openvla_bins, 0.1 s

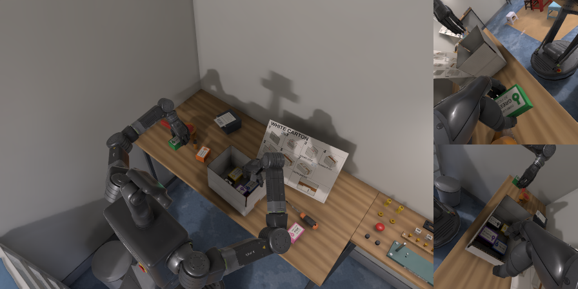R 168 162 1433, 13 69 71, -70 -44 56, 76, tips 15 2 125, 21 92 126, 4 93 125, -12 93 122, -28 94 107. L -209 -22 1709, -6 55 84, -71 -62 35, 50, tips 15 -12 124, 21 -77 126, 4 -77 125, -12 -76 121, -27 -73 109. Base. Camera 2273, -3 -62 -78

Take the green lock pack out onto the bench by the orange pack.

117 121 135 128 128 128 201 128 128 128 128 128 128 128 128 128 128 128 128 128 128 128 126 134 138 128 128 128 93 128 128 128 128 128 128 128 128 128 128 128 128 128 128 128 128 128 128
